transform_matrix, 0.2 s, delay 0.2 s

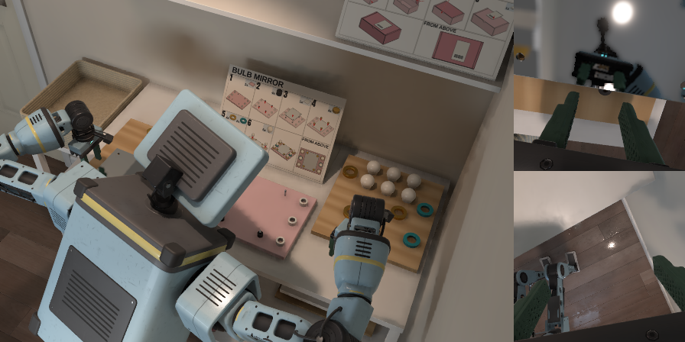R 364 -433 269, 0 0 -100, 0 -100 0, 110. L 267 497 74, 2 1 -100, -99 -17 -2, 44. Base. Camera -417 -737 1470, 53 42 -74, 64 -77 2
right matrix: 1.000 -0.001 0.003 0.364 -0.001 -1.000 0.000 -0.433 0.003 0.000 -1.000 0.269; gripper: 0.110
left matrix: 0.170 -0.985 0.020 0.267 -0.985 -0.170 0.006 0.497 -0.003 -0.021 -1.000 0.074; gripper: 0.044
base: 0.000 0.000 0.000

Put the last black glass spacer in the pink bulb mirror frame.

right matrix: 1.000 -0.001 0.001 0.365 -0.001 -1.000 0.000 -0.432 0.001 0.000 -1.000 0.268
left matrix: 0.238 -0.971 0.013 0.259 -0.971 -0.238 0.004 0.499 -0.001 -0.013 -1.000 0.067; gripper: 0.036
